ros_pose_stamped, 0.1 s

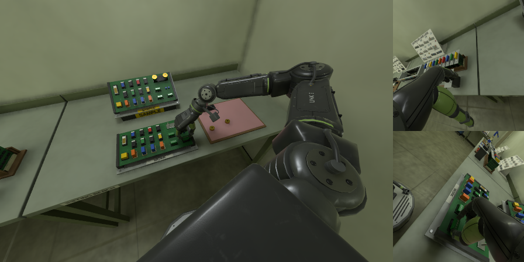R 400 -220 47, -2 1 -100, 27 96 0, 12, tips 15 29 124, 15 67 125, 7 45 63, -10 42 56, -22 41 51. L 438 379 263, -1 0 -100, -98 -20 1, 96, tips 15 12 123, 21 -106 124, 4 -106 125, -13 -107 122, -28 -104 102. Base. Head -36 51. Camera 83 -45 525, 51 -38 -77, -59 -80 0
right_pose: {position: {x: 0.4002, y: -0.2199, z: 0.0470}, orientation: {x: -0.139, y: -0.990, z: -0.002, w: 0.009}}
right_gripper: {position: 0.0119}
right_thumb: {thumb_x: 0.0150, thumb_y: 0.0288, thumb_z: 0.1240}
right_index: {index_x: 0.0147, index_y: 0.0668, index_z: 0.1250}
right_middle: {middle_x: 0.0067, middle_y: 0.0445, middle_z: 0.0631}
right_ring: {ring_x: -0.0103, ring_y: 0.0418, ring_z: 0.0562}
right_little: {little_x: -0.0218, little_y: 0.0412, little_z: 0.0514}
left_pose: {position: {x: 0.4375, y: 0.3792, z: 0.2626}, orientation: {x: 0.774, y: -0.633, z: -0.001, w: 0.004}}
left_gripper: {position: 0.0960}
left_thumb: {thumb_x: 0.0150, thumb_y: 0.0120, thumb_z: 0.1231}
left_index: {index_x: 0.0211, index_y: -0.1056, index_z: 0.1242}
left_middle: {middle_x: 0.0040, middle_y: -0.1062, middle_z: 0.1253}
left_ring: {ring_x: -0.0125, ring_y: -0.1069, ring_z: 0.1215}
left_little: {little_x: -0.0281, little_y: -0.1044, little_z: 0.1022}
base: {forward: 0.0000, left: 0.0000, turn_left: 0.000}
head: {pan: -0.637, tilt: 0.884}

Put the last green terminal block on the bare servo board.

right_pose: {position: {x: 0.3996, y: -0.2197, z: 0.0446}, orientation: {x: -0.139, y: -0.990, z: -0.002, w: 0.010}}
right_gripper: {position: 0.0000}
right_thumb: {thumb_x: 0.0162, thumb_y: 0.0387, thumb_z: 0.1216}
right_index: {index_x: 0.0162, index_y: 0.0561, index_z: 0.1222}
right_middle: {middle_x: 0.0067, middle_y: 0.0446, middle_z: 0.0631}
right_ring: {ring_x: -0.0105, ring_y: 0.0420, ring_z: 0.0558}
right_little: {little_x: -0.0212, little_y: 0.0405, little_z: 0.0516}
left_pose: {position: {x: 0.4377, y: 0.3793, z: 0.2625}, orientation: {x: 0.774, y: -0.633, z: -0.001, w: 0.003}}
base: {forward: 0.0001, left: 0.0000, turn_left: 0.000}
